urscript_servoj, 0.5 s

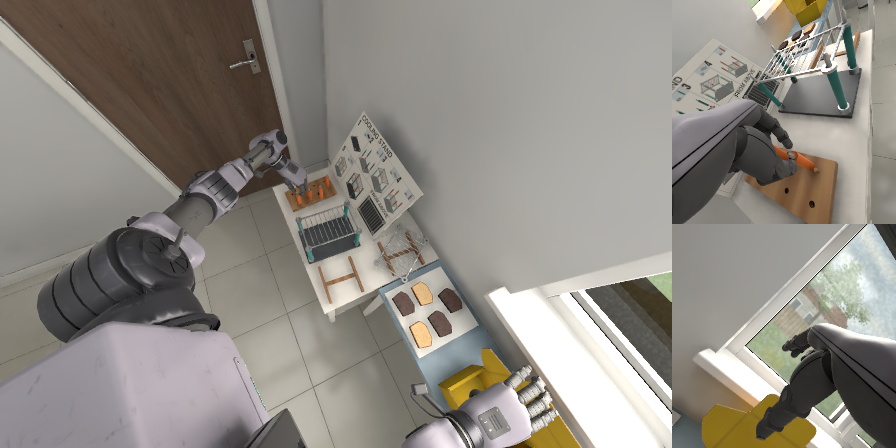R joints -25 3 140 158 40 -165, 427 -211 1128, 62 -24 -74, 75 -7 65, 96, tips 15 -12 123, 26 105 124, 5 106 125, -16 106 122, -40 102 103. L joints 15 46 45 85 -75 -98, 376 584 888, 0 1 -100, -57 82 0, 7, tips 15 -31 124, 22 -62 126, 5 -44 74, -11 -40 66, -27 -37 59. Torso joints 630. Base. Head 55 65. Camera 195 50 1722, 24 35 -90, 82 -57 0
servoj([-0.4369, 0.0486, 2.4441, 2.7543, 0.6948, -2.8815]) # right
rq_move(0) # right
set_thumb([0.015, -0.012, 0.123]) # right
set_index([0.026, 0.105, 0.124]) # right
set_middle([0.005, 0.106, 0.125]) # right
set_ring([-0.016, 0.106, 0.122]) # right
set_little([-0.040, 0.102, 0.103]) # right
servoj([0.2602, 0.8025, 0.7911, 1.4791, -1.3074, -1.7134]) # left
rq_move(236) # left
set_thumb([0.015, -0.031, 0.124]) # left
set_index([0.022, -0.062, 0.126]) # left
set_middle([0.005, -0.044, 0.074]) # left
set_ring([-0.011, -0.040, 0.066]) # left
set_little([-0.027, -0.037, 0.059]) # left
set_torso([0.630])
set_base([0.000, 0.000, 0.0000])
set_head([0.9664, 1.1269])

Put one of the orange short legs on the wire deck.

servoj([-0.4370, 0.0494, 2.4445, 2.7542, 0.6953, -2.8809]) # right
servoj([0.2639, 0.8001, 0.7843, 1.4766, -1.3072, -1.7177]) # left
rq_move(255) # left
set_thumb([0.015, -0.040, 0.125]) # left
set_index([0.020, -0.049, 0.125]) # left
set_middle([0.005, -0.044, 0.075]) # left
set_ring([-0.011, -0.040, 0.067]) # left
set_little([-0.027, -0.038, 0.059]) # left
set_head([0.9634, 1.1272])
